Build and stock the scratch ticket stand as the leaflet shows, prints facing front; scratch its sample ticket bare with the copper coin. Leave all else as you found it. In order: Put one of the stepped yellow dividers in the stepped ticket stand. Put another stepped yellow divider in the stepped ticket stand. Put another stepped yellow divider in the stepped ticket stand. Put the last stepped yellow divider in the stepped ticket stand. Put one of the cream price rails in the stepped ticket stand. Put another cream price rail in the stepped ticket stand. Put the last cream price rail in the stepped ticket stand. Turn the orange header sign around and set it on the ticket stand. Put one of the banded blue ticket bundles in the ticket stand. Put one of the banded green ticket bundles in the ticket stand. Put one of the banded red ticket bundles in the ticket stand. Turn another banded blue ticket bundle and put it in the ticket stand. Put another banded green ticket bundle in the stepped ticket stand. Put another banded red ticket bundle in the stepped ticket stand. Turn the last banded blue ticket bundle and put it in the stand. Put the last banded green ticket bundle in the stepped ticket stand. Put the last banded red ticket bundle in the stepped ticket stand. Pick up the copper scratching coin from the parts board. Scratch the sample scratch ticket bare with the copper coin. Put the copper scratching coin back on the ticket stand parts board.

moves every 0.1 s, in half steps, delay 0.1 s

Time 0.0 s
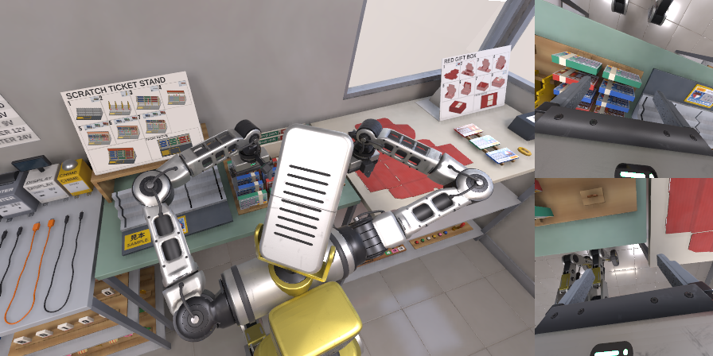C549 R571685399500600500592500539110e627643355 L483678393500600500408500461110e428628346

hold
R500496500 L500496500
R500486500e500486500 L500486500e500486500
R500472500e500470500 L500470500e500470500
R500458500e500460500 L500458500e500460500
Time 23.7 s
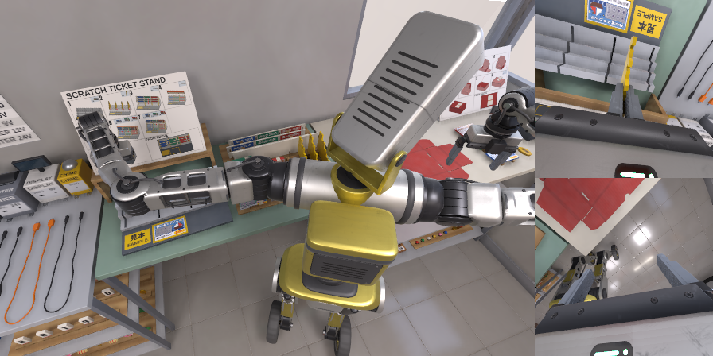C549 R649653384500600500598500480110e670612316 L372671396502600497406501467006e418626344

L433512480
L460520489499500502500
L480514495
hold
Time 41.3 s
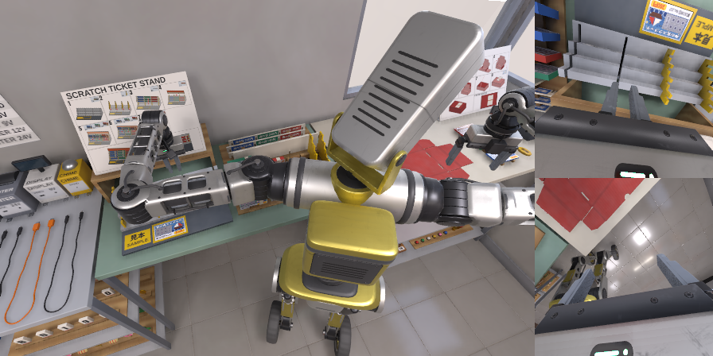C549 R649653384500600500598500480110e670612316 L418677412500600500406500466020e418629341

L608500536e492504551
L608500536
L609502535
L607502534
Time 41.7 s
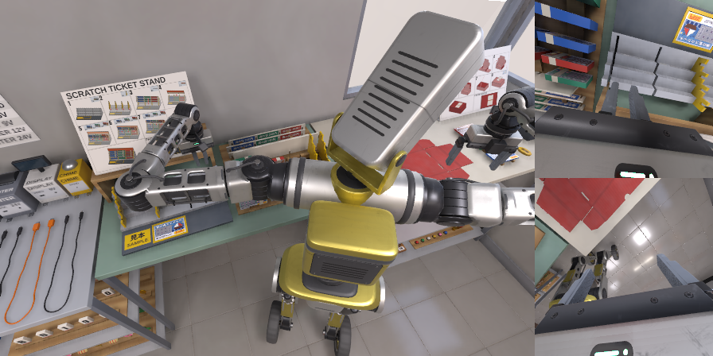C549 R649653384500600500598500480110e670612316 L438677419500600500406500467020e417629350

L606500535
L605502537498502499500
L604504539
L605504542
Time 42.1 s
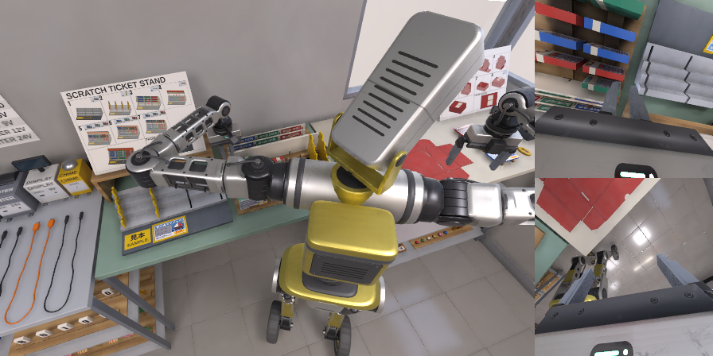C549 R649653384500600500598500480110e670612316 L464678427500600500405500468020e419629375

L605504542501500498503
Re500500500 L604506543e547498603
L603508545
L601506544
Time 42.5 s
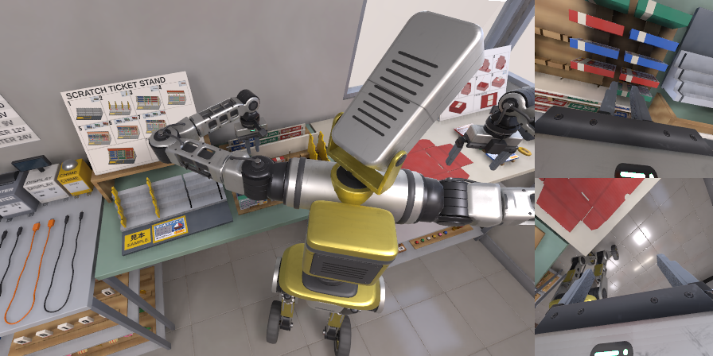C549 R649653384500600500598500480110e670612316 L484679435500600499405500468023e426630393

L602506542
L604506543501502498500
L604508543
L603508545500502500503
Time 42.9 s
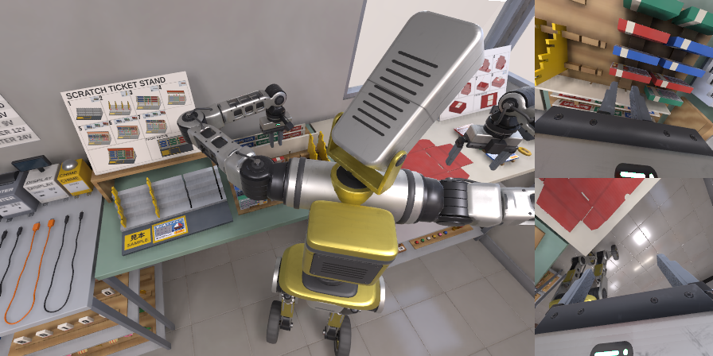C549 R649653384500600500598500480110e670612316 L507680445500600499405500468023e442630413

L601506544e596500557
L602506542e595494547
L600506543
L585506537
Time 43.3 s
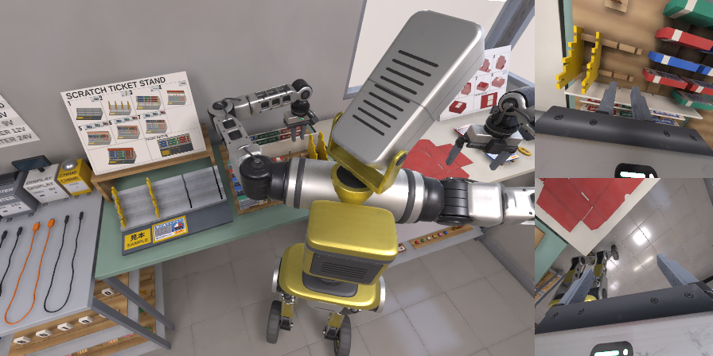C549 R649653384500600500598500480110e670612316 L529682454500600499405500469026e464630426

L567504529
L536502518
hold
hold
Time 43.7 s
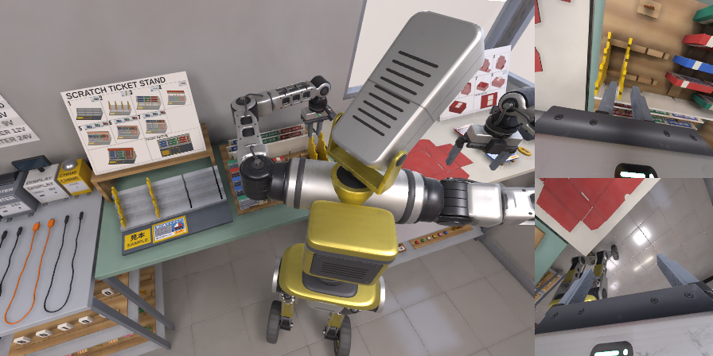C549 R649653384500600500598500480110e670612316 L544683461500600499405500469026e479631430

hold
hold
L500524500
L498548499503502499500
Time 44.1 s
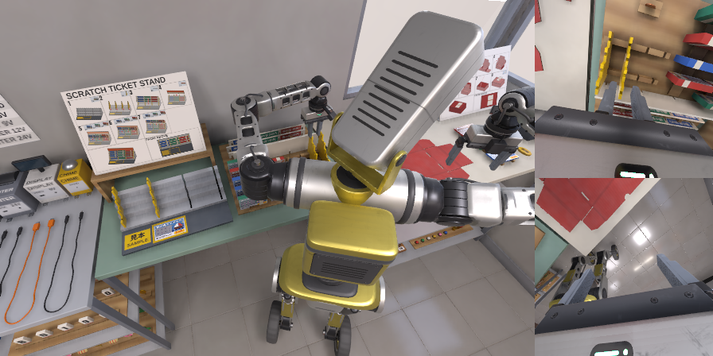C549 R649653384500600500598500480110e670612316 L544683461500600499405500469026e479631430

L498562499
L500562500
L500552500
L500538500
